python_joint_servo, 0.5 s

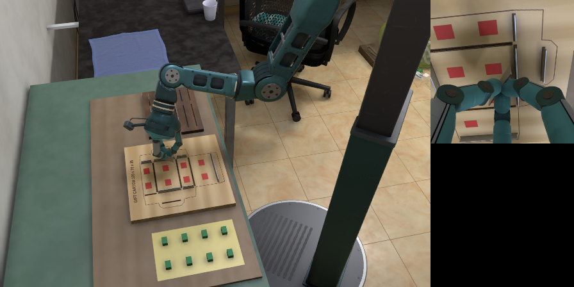R joints -30 14 90 35 -85 119, 404 262 77, 0 0 -100, 7 -100 0, 0, tips 0 -9 152, 6 3 151, -6 3 151. Torso joints 766. Base. Camera -134 980 1016, 33 -62 -71, -89 -46 0
arm.servo_j([-0.528, 0.248, 1.569, 0.613, -1.480, 2.079])
arm.gripper.move(0.000)
arm.move_thumb(0.000, -0.009, 0.152)
arm.move_index(0.006, 0.003, 0.151)
arm.move_middle(-0.006, 0.003, 0.151)
torso.move(0.766)
base.move(0.000, 0.000, 0.000)

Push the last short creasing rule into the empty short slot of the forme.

arm.servo_j([-0.741, 0.325, 1.439, 0.663, -1.535, 1.923])
arm.gripper.move(0.017)
arm.move_thumb(0.000, 0.011, 0.139)
arm.move_index(-0.014, -0.011, 0.135)
arm.move_middle(0.018, -0.010, 0.132)
